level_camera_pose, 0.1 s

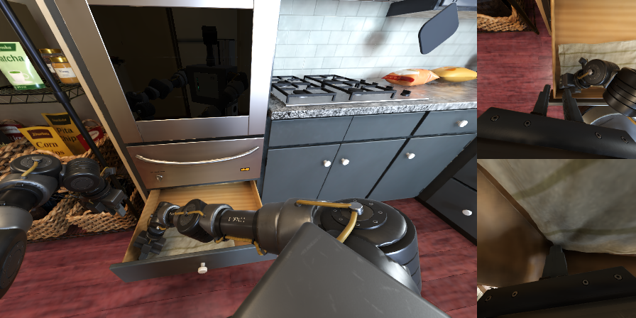R -418 757 289, -45 74 -50, 88 45 -13, 0. L -443 502 355, -6 99 12, 99 7 -11, 25. Camera 1118, 0 59 81, 100 0 0
R396689322455574450588545487000 L389625339494599512599507489025

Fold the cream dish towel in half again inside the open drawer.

R397685323455575452588545488000
